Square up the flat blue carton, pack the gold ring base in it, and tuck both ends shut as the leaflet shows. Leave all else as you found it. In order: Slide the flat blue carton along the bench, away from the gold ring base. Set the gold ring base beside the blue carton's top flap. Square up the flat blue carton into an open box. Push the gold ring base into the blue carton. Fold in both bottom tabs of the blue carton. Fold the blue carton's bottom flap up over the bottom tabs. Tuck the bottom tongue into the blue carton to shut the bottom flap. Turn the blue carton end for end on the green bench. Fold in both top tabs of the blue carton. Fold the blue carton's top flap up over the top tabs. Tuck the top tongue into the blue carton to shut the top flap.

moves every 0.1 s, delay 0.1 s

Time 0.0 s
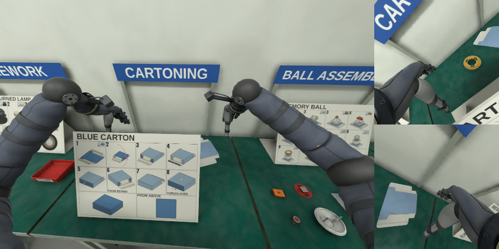C534 R541580363500600500519500598096t515488623i521606624m504606625r487607622l472604602e596564295 L428577353500600500481500402096t515512623i521394624m504394625r488393622l472396602e376576286 E511535

hold
E490509
E468529
E444550
E433559
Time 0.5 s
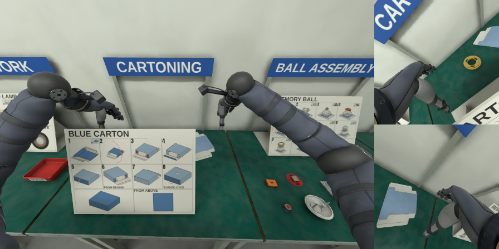C540 R527578368500600500508500600096t515488623i521606624m504606625r487607622l472604602e589562306 L415575346500600500492500400096t515512623i521394624m504394625r488393622l472396602e370574274 E505540

E445549
hold
hold
hold
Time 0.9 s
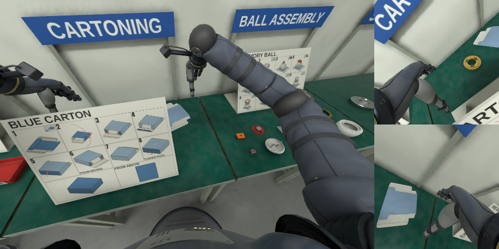C549 R501575372500600500490500600096t515488623i521606624m504606625r487607622l472604602e574559323 L396572331500600500510500400096t515512623i521394624m504394625r488393622l472396602e365571252 E495550

hold
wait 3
R500498500 L500498500
R500495500e500495500 L500494500e500495500
R500489500e500489500 L500489500e500489499
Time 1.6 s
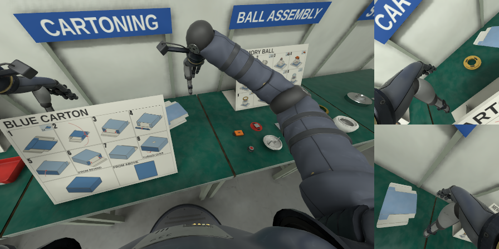C550 R500574372500600500489500599096t515488623i521606624m504606625r487607622l472604602e573558323 L395571330500600500511500401096t515512623i521394624m504394625r488393622l472396602e364570251 E494550

R500484499e500484500 L500484499e500483499
R500480499e500480500 L501480499e500480500
R500475500e500477500 L501476500e500478502
R500474500e499476500 L500475500e500478503
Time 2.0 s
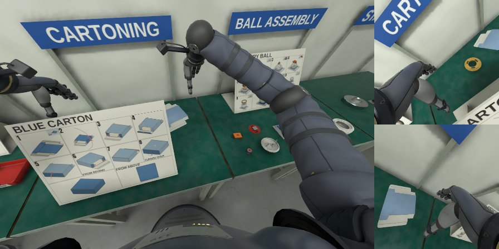C549 R500574372500600500489500599096t515488623i521606624m504606625r487607622l472604602e573557324 L395571330500600500511500401096t515512623i521394624m504394625r488393622l472396602e364570251 E494550

R500477500e499479500 L500477500e500480502
R500480500e500480500 L500479500e500480501
R500481500e500481500 L500481500e500481500
R501482500e500482500 L500482500e500482499
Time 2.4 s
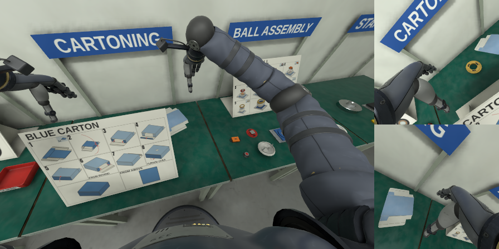C549 R500573372500600500489500599096t515488623i521606624m504606625r487607622l472604602e572557324 L395570330500600500511500401096t515512623i521394624m504394625r488393622l472396602e365569252 E494550

R501480500e500481500 L500480500e500480500
R500480500e500480500 L500480500e500480500
R500481500e500481500 L500481500e500481499
R500480500e500480500 L500480500e500480499
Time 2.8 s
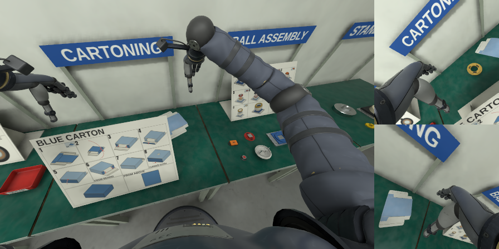C549 R500572372500600500489500599096t515488623i521606624m504606625r487607622l472604602e572558324 L395570330500600500511500401096t515512623i521394624m504394625r488393622l472396602e364570252 E494550

R500479499e500478500 L500478500e500478500
R500478499e500478500 L500478500e500478500
R500479500e500479500 L500479499e500479499
R500478500e500478500 L501478499e500478500
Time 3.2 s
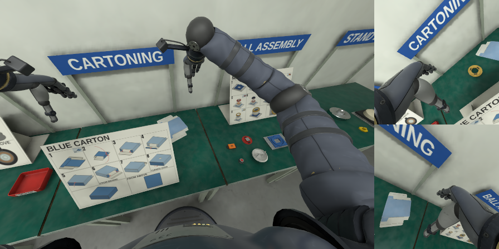C549 R500573372500600500489500599096t515488623i521606624m504606625r487607622l472604602e572558324 L395570330500600500511500401096t515512623i521394624m504394625r488393622l472396602e365571252 E494550

R500479500e500479500 L501479500e500479500
R500478500e500479500 L500478500e500479500
R500479500e500479500 L500478500e500478500
R500479500e501478500 L500479500e500478499
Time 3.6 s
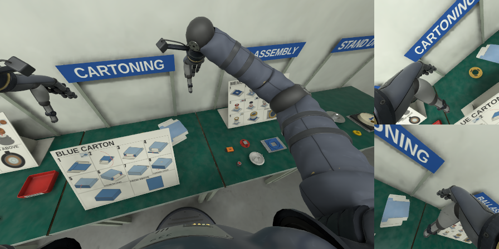C549 R500573372500600500489500599096t515488623i521606624m504606625r487607622l472604602e572558324 L395570330500600500511500401096t515512623i521394624m504394625r488393622l472396602e365571252 E494550

R501480500e501479500 L500481500e500479498
R501483500e502481499 L500484500e499479496
R500489500e501487500 L500488500e499485497
R500495499e500494500 Le500493499
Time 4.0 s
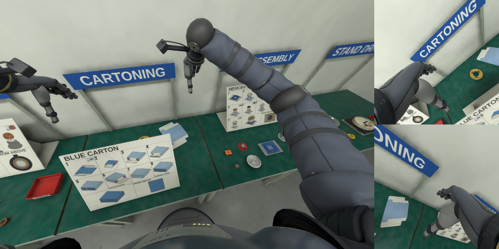C549 R500574373500600500489500599096t515488623i521606624m504606625r487607622l472604602e573558323 L395572330500600500511500401096t515512623i521394624m504394625r488393622l472396602e364570250 E494550

L500498500
hold
hold
hold
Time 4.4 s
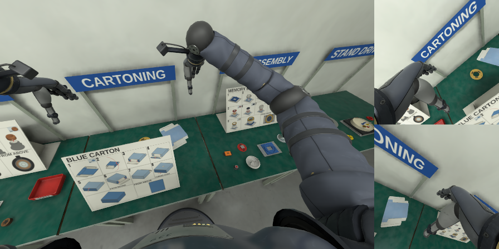C550 R500575372500600500489500599096t515488623i521606624m504606625r487607622l472604602e573559323 L395572330500600500511500401096t515512623i521394624m504394625r488393622l472396602e364571250 E494550

B500500501
R500499500 B500500507
B500500517
B500500529
L498500499 B500500540
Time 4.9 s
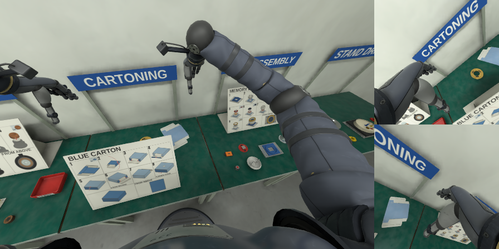C550 R500575372500600500489500599096t515488623i521606624m504606625r487607622l472604602e572559323 L394572330500600500511500401096t515512623i521394624m504394625r488393622l472396602e364571250 E494550

R497499499 L498500498 B500500550
B500500558
B500500565
B500500571
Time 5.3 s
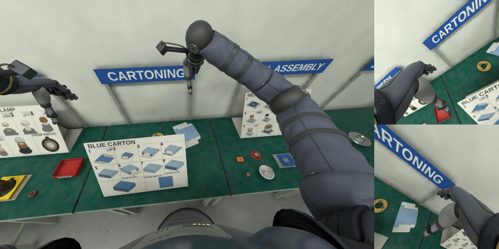C550 R500575372500600500489500599096t515488623i521606624m504606625r487607622l472604602e572559323 L394572330500600500511500401096t515512623i521394624m504394625r488393622l472396602e364571250 E494550

L499499499 B500500576
R499500499 B500500579
B500500580
L500500499 B500500579
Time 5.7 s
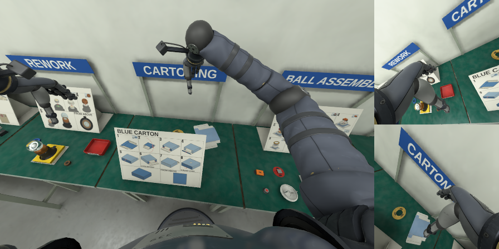C550 R500575372500600500489500599096t515488623i521606624m504606625r487607622l472604602e569559325 L394572330500600500511500401096t515512623i521394624m504394625r488393622l472396602e363571246 E494550

B500500576
R501499500 B500500572
B500500566
B500500559
